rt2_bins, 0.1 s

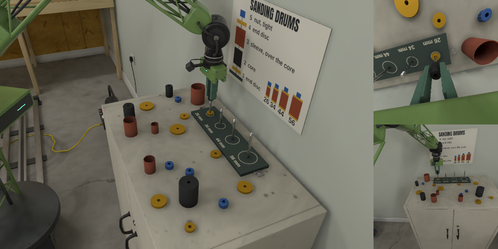R 972 168 83, 0 0 -100, -57 82 0, 20. Base. Camera 1069 -783 656, -15 79 -59, 98 20 1

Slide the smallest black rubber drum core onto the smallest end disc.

0 128 128 126 128 128 128 223 128 128 128
